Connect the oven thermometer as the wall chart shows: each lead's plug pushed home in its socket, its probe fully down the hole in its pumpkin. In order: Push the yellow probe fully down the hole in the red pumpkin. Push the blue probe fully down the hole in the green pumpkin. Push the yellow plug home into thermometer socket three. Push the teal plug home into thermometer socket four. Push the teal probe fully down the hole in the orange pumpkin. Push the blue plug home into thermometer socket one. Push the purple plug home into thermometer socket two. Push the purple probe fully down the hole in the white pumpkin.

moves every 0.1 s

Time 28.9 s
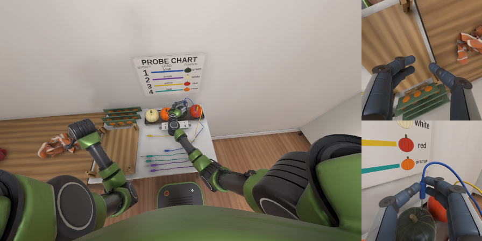C557 R507667397556504583582489444006t500490645i512513646m488513647e540652271 L369663319480598498409482537026t500522645i512479647m488479647e438655250

R500503496
R500505496
R501504498
R502503500
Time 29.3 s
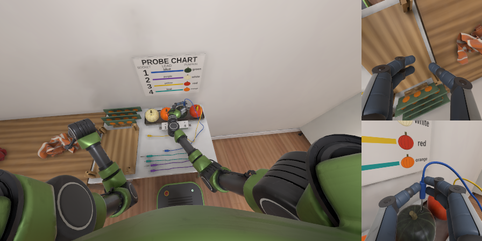C557 R507669396556504583582489444006t500490645i512513646m488513647e540652271 L369663319480598498409482537026t500522645i512479647m488479647e438655251

R502502501
R502502501
hold
R502501500
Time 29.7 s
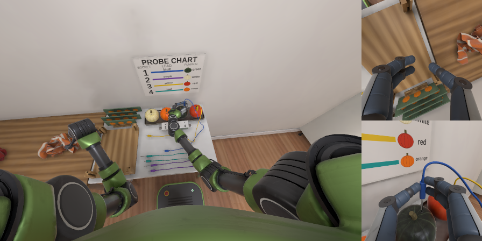C557 R507669397556504582582489444006t500490645i512513646m488513647e540652271 L369663319480598498409482537026t500522645i512479647m488479647e438655250

R502501500
R501502500
R501502499
R501503499
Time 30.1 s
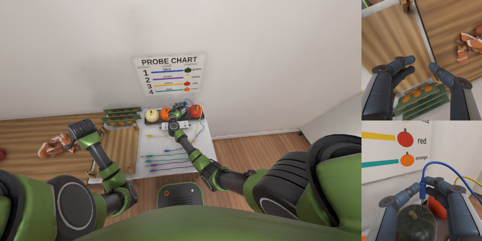C557 R507670397556504582582489444006t500490645i512513646m488513647e539652271 L369663319480598498409482537026t500522645i512479647m488479647e438655250

R501505499
R501506499
R501506499
R501504499
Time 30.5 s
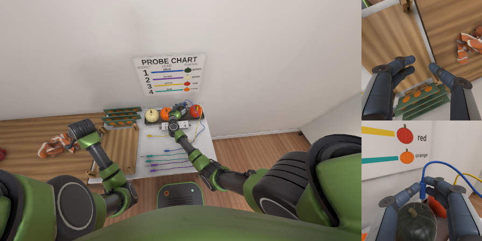C557 R507672397556504582582489444006t500490645i512513646m488513647e539652272 L369663319480598498409482537026t500522645i512479647m488479647e438655251

hold
hold
hold
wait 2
R501502499t500513494i500490496m500487495
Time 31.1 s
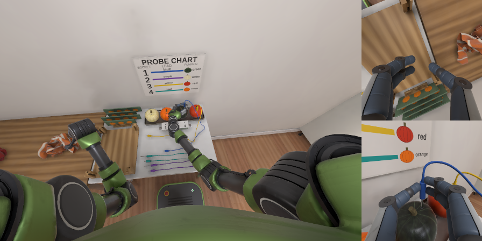C557 R507673397556504583582489444006t500490645i512513646m488513647e539652272 L369663319480598498409482537026t500522645i512479647m488479647e438655251

R501505499t500514494i500489496m500486495
R501508499
R501509499t500515493i500488495m500485494
R501510499t500517492i500486494m500483493
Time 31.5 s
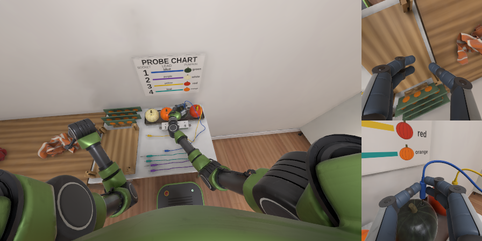C557 R507675397556503582582489444005t500490645i512513646m488513647e539652273 L369663319480598498409482537026t500522645i512479647m488479647e438655251

R501509499t500519490i500484493m500482492
R501510499m500481492
R502512499t500519490
R502514499
